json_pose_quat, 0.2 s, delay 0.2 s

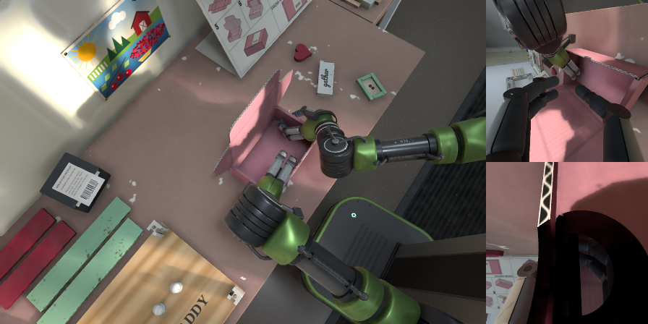R 537 -112 28, 75 -10 -66, 8 100 -6, 5, tips 0 -3 144, 12 19 145, -12 18 146. L 467 62 165, 9 -84 -54, 6 55 -84, 24, tips 0 21 145, 12 -20 146, -12 -20 147. Base. Camera 405 273 826, 20 -25 -95, -83 -55 -3
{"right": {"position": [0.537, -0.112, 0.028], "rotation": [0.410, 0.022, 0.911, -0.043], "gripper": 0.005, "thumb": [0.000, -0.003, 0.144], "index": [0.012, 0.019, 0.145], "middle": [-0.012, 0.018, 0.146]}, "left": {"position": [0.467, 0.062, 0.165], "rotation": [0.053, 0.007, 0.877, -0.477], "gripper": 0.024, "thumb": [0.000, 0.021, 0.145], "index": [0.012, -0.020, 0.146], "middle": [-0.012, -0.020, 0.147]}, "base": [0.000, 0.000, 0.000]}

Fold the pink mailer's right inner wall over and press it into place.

{"right": {"position": [0.538, -0.111, 0.028], "rotation": [0.411, 0.023, 0.910, -0.043], "gripper": 0.000, "thumb": [0.000, 0.009, 0.137], "index": [0.012, 0.012, 0.143], "middle": [-0.012, 0.005, 0.141]}, "left": {"position": [0.467, 0.063, 0.165], "thumb": [0.000, 0.022, 0.145]}, "base": [0.066, -0.069, 0.082]}
